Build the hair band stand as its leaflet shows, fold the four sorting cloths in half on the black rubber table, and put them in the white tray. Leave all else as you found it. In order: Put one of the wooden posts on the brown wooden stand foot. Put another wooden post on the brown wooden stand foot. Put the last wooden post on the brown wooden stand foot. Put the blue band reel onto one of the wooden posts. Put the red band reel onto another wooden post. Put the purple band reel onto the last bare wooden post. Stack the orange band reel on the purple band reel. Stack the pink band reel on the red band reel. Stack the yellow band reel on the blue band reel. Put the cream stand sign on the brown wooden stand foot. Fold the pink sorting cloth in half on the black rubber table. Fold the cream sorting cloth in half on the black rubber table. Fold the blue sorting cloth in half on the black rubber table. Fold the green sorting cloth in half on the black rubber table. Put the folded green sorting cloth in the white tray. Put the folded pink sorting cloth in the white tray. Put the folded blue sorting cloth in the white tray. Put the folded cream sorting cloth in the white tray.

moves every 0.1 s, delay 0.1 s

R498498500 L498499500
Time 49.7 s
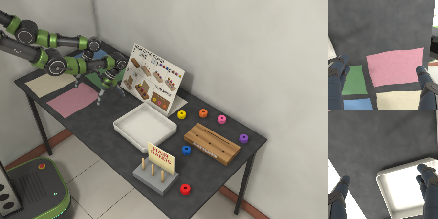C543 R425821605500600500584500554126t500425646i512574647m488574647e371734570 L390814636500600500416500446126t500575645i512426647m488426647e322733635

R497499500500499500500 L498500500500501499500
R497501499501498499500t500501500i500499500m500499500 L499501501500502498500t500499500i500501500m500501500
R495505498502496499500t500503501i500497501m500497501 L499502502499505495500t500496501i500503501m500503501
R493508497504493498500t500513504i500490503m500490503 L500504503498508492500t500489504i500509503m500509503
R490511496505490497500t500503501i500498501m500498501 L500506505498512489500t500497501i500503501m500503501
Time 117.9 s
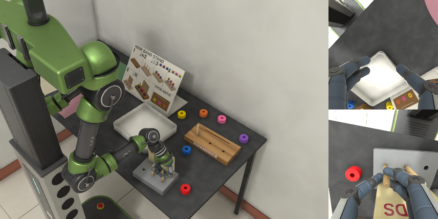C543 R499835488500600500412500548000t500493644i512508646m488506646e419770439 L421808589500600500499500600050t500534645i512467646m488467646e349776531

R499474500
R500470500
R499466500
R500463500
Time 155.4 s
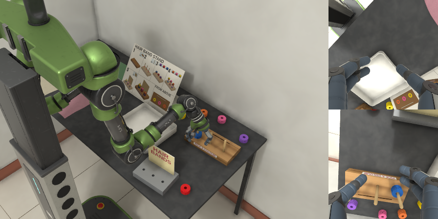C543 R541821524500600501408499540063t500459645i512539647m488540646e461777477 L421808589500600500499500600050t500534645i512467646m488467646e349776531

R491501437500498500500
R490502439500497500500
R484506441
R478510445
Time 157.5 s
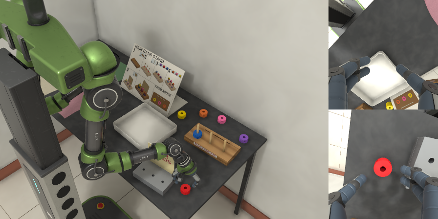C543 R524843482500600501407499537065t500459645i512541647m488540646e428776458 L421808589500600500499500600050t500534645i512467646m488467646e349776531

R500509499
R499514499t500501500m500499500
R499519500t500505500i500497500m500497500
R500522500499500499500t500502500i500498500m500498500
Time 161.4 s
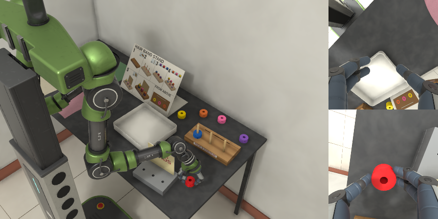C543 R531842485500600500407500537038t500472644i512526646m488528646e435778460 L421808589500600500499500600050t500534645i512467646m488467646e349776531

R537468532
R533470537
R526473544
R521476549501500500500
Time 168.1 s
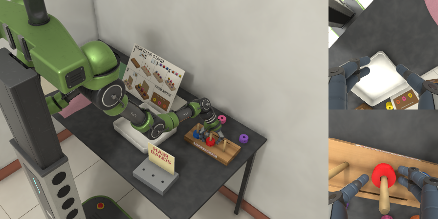C543 R561845549500600499407500537056t500463645i512536647m488536646e484764499 L421808589500600500499500600050t500534645i512467646m488467646e349776531

R499458500i500502500
R499455499
R499454499t500498500i500502500m500502500
R499456499
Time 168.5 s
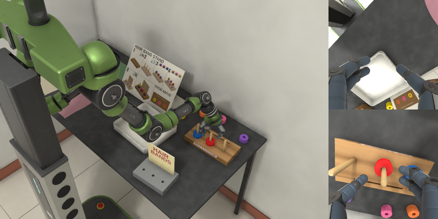C543 R561833549500600499407500537060t500461645i512538646m488538646e482766497 L421808589500600500499500600050t500534645i512467646m488467646e349776531

R499461499
R499469499
R500478500
R500487500
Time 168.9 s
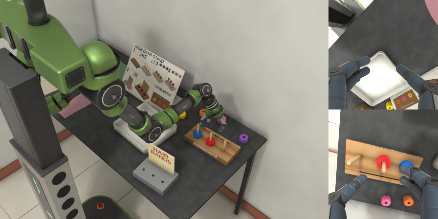C543 R561820549500600499407500537063t500459645i512539646m488539646e481766497 L421808589500600500499500600050t500534645i512467646m488467646e349776531

hold
hold
hold
R499499499
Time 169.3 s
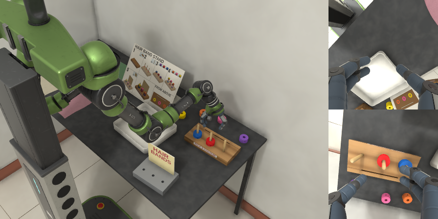C543 R561817549500600499407500537063t500459645i512539646m488539646e482766497 L421808589500600500499500600050t500534645i512467646m488467646e349776531

hold
B501500500
B507500500
B518500500
B531500500
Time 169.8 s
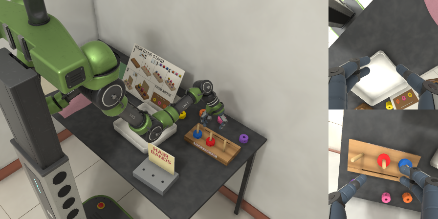C543 R562817550500600500407500537063t500459645i512539646m488539646e482766498 L422808589500600500499500600050t500534645i512467646m488467646e349776532

B541500500
B548500500
B550500500
B547500499
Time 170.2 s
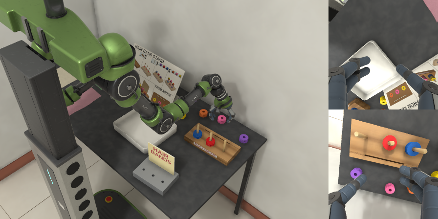C543 R575817563500600499407500537063t500459645i512539646m488539646e494766509 L435808603500600500499500600050t500534645i512467646m488467646e361776543

B541500499
B531500500
B519500500
hold
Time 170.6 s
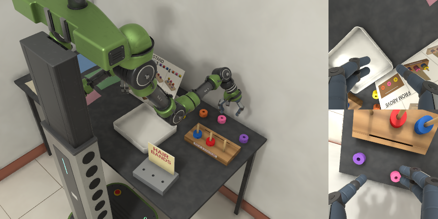C543 R587818575500600499407500537063t500459645i512539646m488539646e506766521 L447809615500600499499501600050t500534645i512467646m488467646e373776556

hold
hold
hold
hold
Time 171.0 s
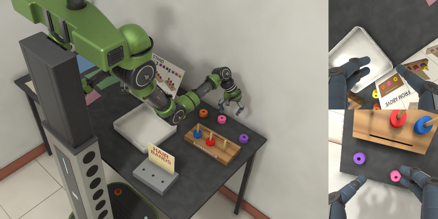C543 R586817574500600500407500537063t500459645i512539646m488539646e507767522 L446808614500600500499500600050t500534645i512467646m488467646e374776557

hold
hold
hold
hold
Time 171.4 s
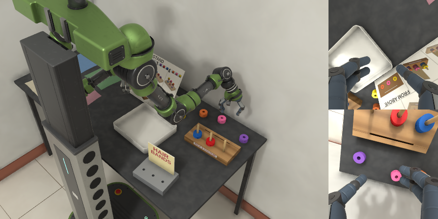C543 R587818575500600499407500537063t500459645i512539646m488539646e507766523 L448809615500600500499500600050t500534645i512467646m488467646e375776557

hold
hold
hold
hold
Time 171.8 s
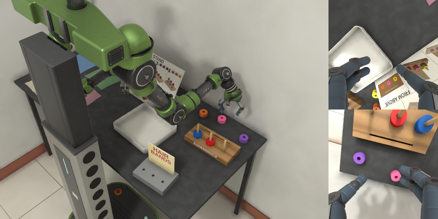C543 R586817575500600499407500537063t500459645i512539646m488539646e507766523 L447808615500600500499500600050t500534645i512467646m488467646e374776557

R499503499e500503500 L499503499e501504500
R499510499e500510500 L499510499e500511500
R499519499e500519500 L499519499e500519500
R499526499e501524501 L499527499e500525500
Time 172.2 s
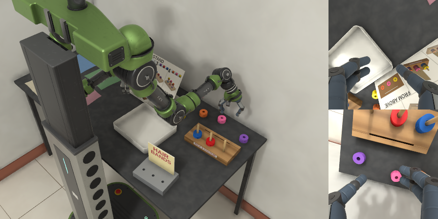C543 R586819575500600499407500537063t500459645i512539646m488539646e507767523 L447810615500600500499500600050t500534645i512467646m488467646e374777557

R499529500e501527501 L499529500e500528500
R499526500e501528501 L499526500e501529501
R499517500e501521501 L499518500e502522501
R499508499
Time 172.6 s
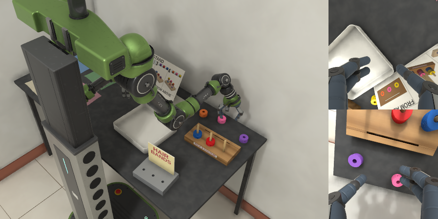C543 R586828575500600499407500537063t500459645i512539646m488539646e507775523 L447819615500600500499500600050t500534645i512467646m488467646e374785557

hold
hold
L499500499
hold
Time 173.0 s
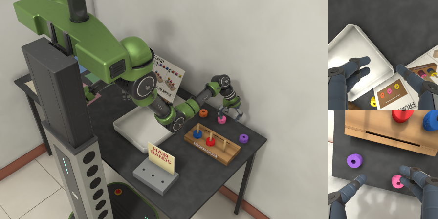C543 R586829575500600499407500537063t500459645i512539646m488539646e507778523 L447820615500600500499500600050t500534645i512467646m488467646e374788557

L500500499
hold
R502501498
R505502496
R512506493500499500500
R519510489
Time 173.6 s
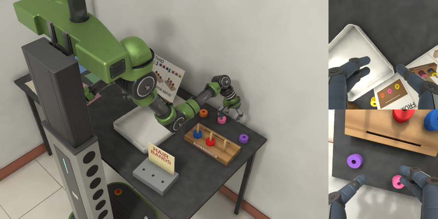C543 R587830574500600499407500537063t500459645i512539646m488539646e507778523 L447820615500600500499500600050t500534645i512467646m488467646e374788557

R528514484500498500500
R534517481501498500500
R537519479501497500500
R537519479501497499500
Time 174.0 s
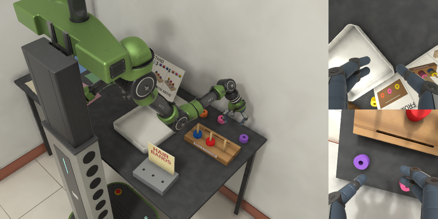C543 R595834571500600499407500536063t500459645i512539646m488540646e512777522 L447820615500600500499500600050t500534645i512467646m488467646e374788557

R532519481
R526520484500498499500
R518522488
R512525492
